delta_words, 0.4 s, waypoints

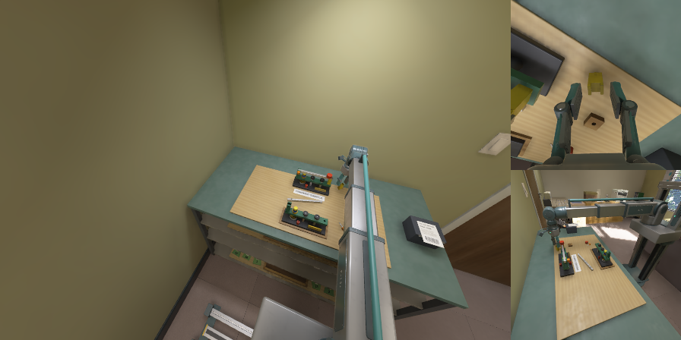R 531 766 704, 1 100 0, 97 -1 23, 40. Base. Camera 844, 0 69 73, 100 0 0

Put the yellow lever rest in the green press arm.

R down 24 tipaway 0 B500500500
